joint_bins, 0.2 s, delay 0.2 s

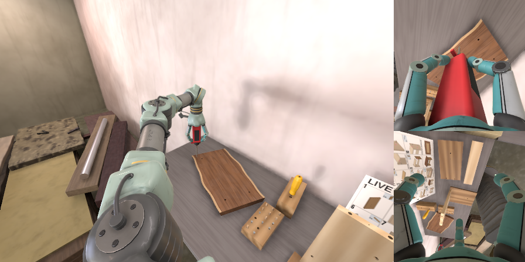R joints 129 32 -108 80 -101 119 11, 527 -203 1341, 5 0 -100, -99 10 -5, 135, tips 0 -75 146, 65 37 147, -65 38 147. L joints 104 76 -110 46 -117 106 3, 380 736 1093, 0 0 -100, 37 93 -1, 39, tips 0 25 145, 24 -14 146, -26 -15 146. Torso joints 497. Base. Head 64 30. Camera 67 85 1557, 38 78 -50, 90 -44 0

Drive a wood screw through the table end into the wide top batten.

128 128 128 128 128 128 128 243 128 128 128 128 128 128 128 128 128 128 128 128 128 128 128 128 44 128 128 128 128 128 128 128 128 128 128 138 120 144 128 128
